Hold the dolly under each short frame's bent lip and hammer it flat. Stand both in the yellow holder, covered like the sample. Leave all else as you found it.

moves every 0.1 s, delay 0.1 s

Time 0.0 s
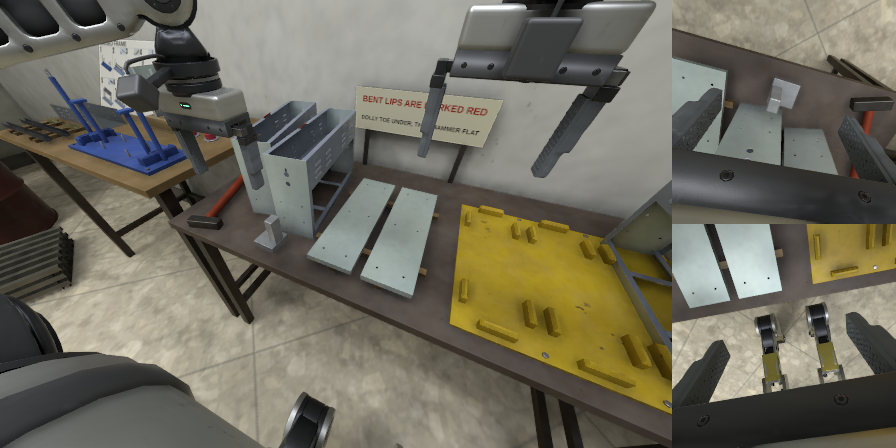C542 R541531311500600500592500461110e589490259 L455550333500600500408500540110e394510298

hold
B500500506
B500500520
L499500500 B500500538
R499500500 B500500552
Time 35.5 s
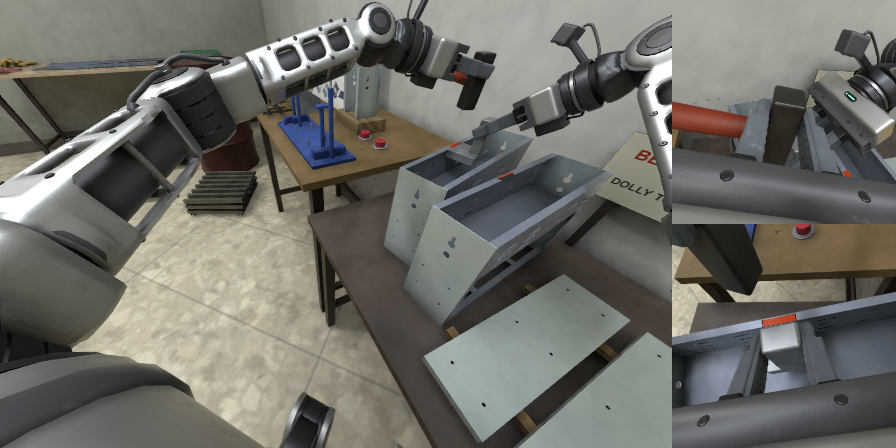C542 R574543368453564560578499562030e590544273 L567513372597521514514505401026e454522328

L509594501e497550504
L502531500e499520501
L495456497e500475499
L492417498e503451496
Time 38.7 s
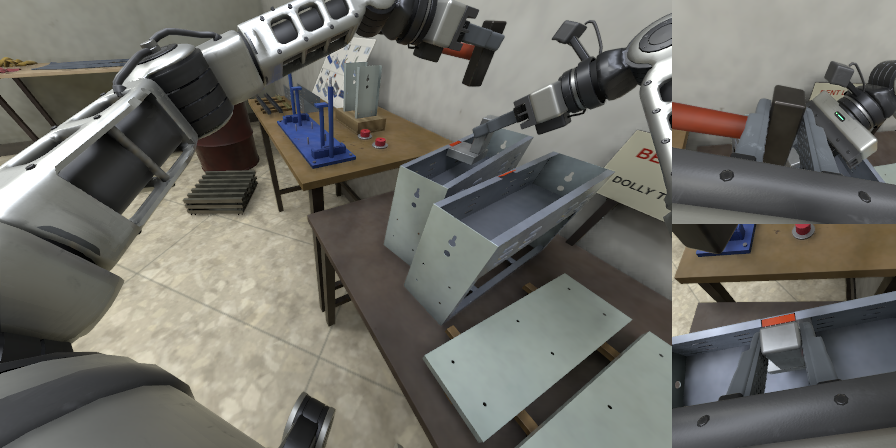C542 R574543368453564560578499562030e590543273 L566507372597521515514505401026e455517327

R504498493 L499497481500510498500
R505499493 L499498477499513498500
R504498494 L499498476499514498500e502507501
R502495496 L499497479499513498500
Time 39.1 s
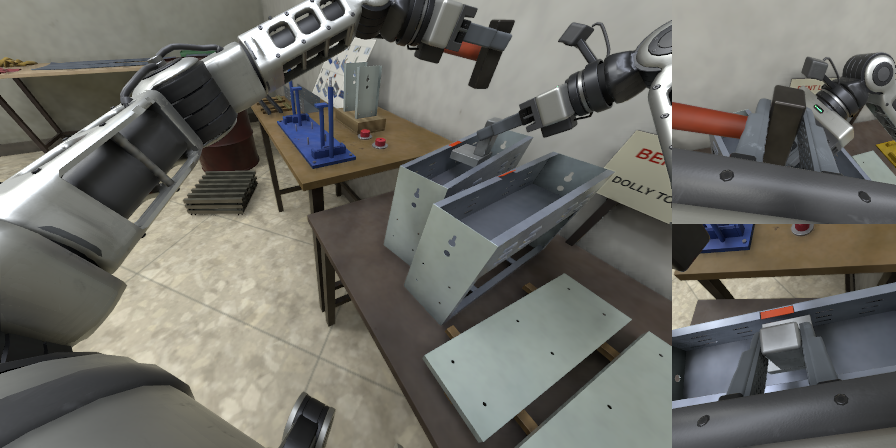C542 R575543366453564560578499562030e591545272 L566507365598519500499504400026e455520327

R501491497 L498497484499511498500
R500484498 L498498491500507498500
R500478498
R499474494
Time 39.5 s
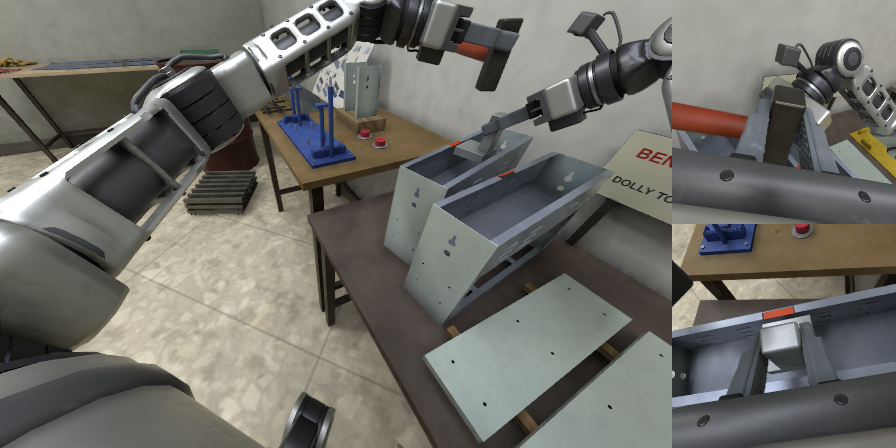C542 R576539365453564560578499562030e592544272 L565507359598517486485503401026e456523327

R499473489
R500479482
R500486477501501500500
R501495476500502501500
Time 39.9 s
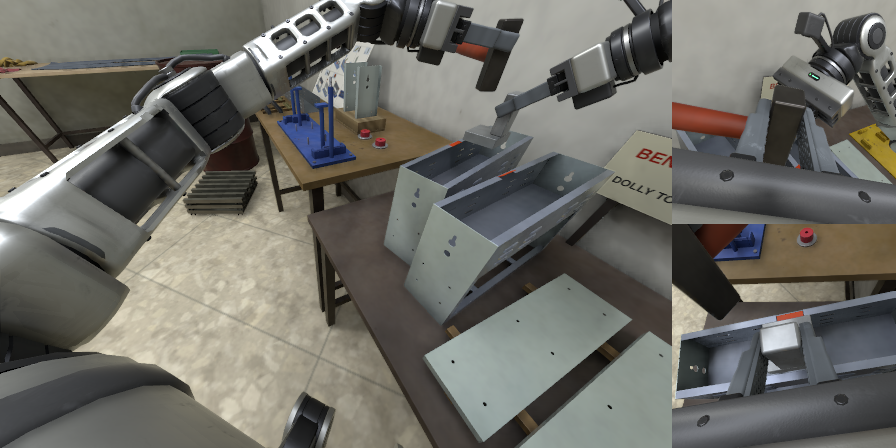C542 R576531360453565560578499562030e593540271 L565507359598517486485503401026e456523327

R500498478
R499499486
R499498495501500500500
hold
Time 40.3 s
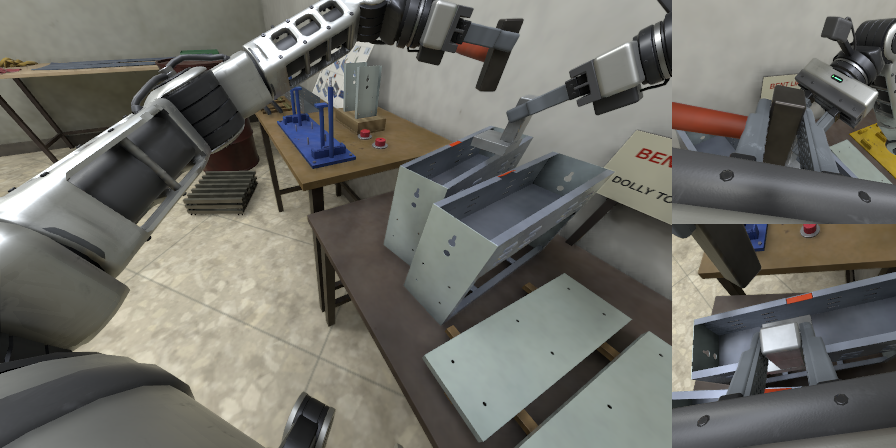C542 R576530353454565561579500561030e597545268 L565507359598517486486503401026e456523327

L500498499500500500500
R500498499
B499500500
B490500497
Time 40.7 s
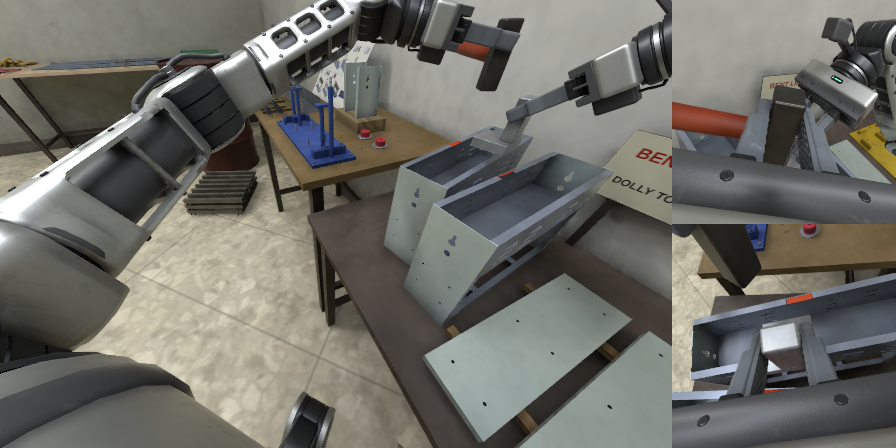C542 R576531353454564561579499561030e597546268 L566507359598517486486502401026e457522327

B476500493
B465500490
B465500490
B475500493
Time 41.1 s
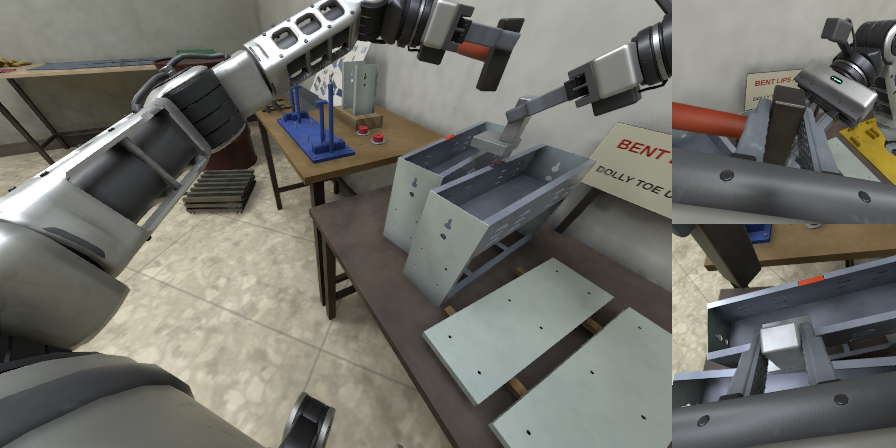C542 R576531353454564561579499561030e598546270 L566506359598517486485502401026e457522329

B491500495
B500500486
B502500474
R502497498 B501500470
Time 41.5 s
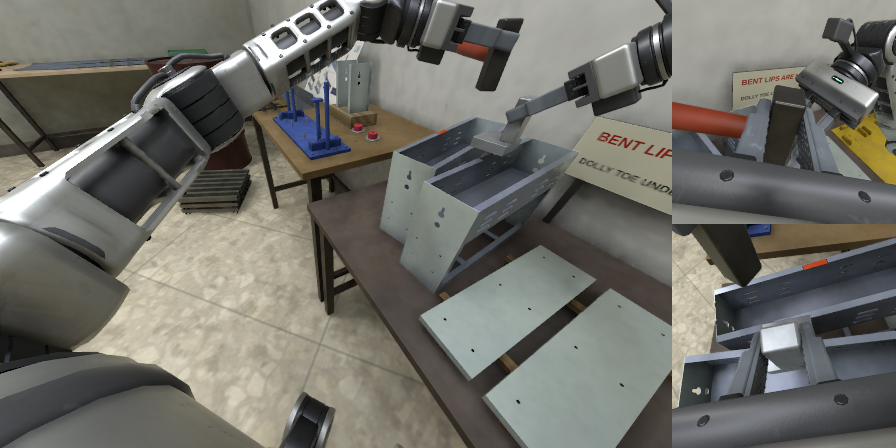C542 R576531353454565561580499561030e597546267 L565507359598517486486502401026e457522327

B501500480
R499497499
hold
hold
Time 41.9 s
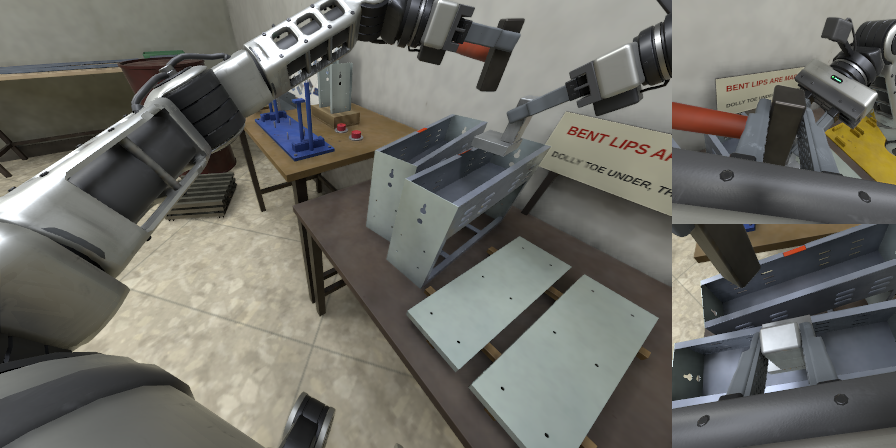C542 R576531353454564561579499561030e597546267 L565507359598517486486502401026e457522327

R500497499
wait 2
R500498499
R501502498
R501507498501500501500 L500498499501500501500
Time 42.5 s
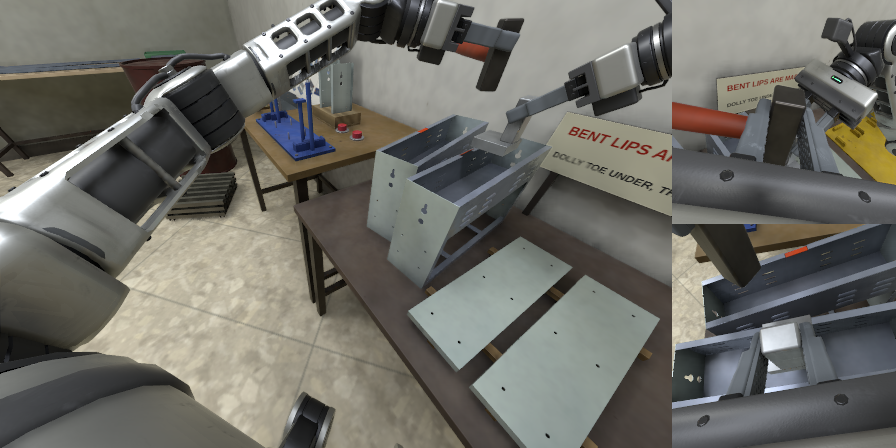C542 R576531353454564561579499561030e597546268 L565507359598517486486502401026e457522327

R502512498 L501498499
R502515498 L501498498501500501500
R501517498
R499517499 L500498499500500501500
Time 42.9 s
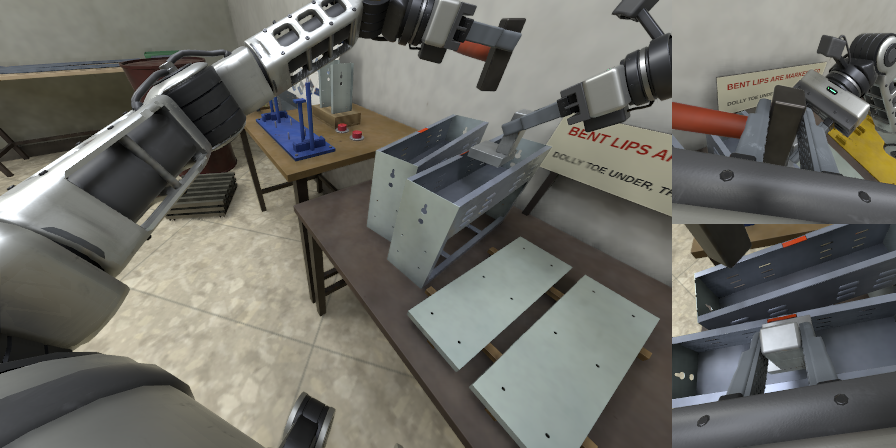C542 R576537352454564561579500561030e598551266 L566507359597519486485503401026e457521327

R498512502
R496506504 L500498499
R495500505
R495497505
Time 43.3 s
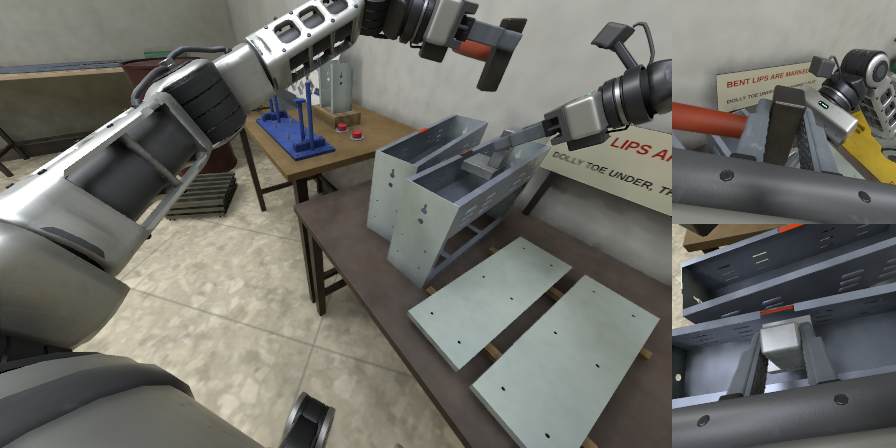C542 R576543354454564561580500561030e597555265 L566507359597520486485502401026e458521327

R497494503
R498494501
hold
hold
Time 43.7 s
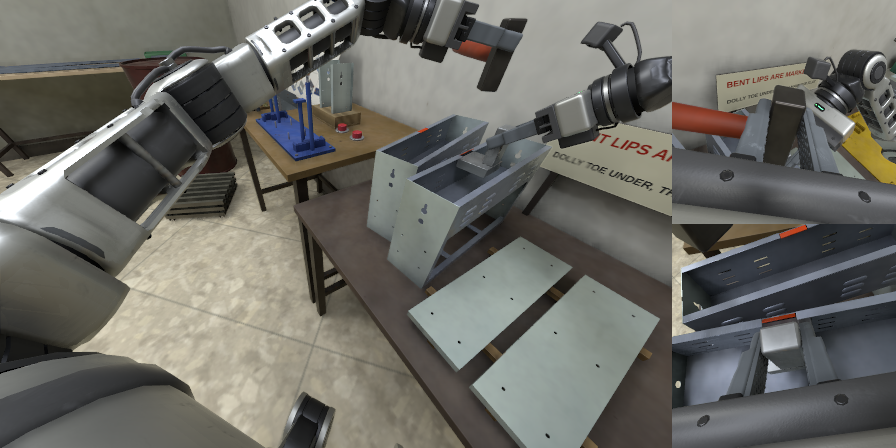C542 R574543355454564561579500561030e596554266 L566507359597520486485502401026e458521327

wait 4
L499499500
hold
L499498499
hold
L501508499
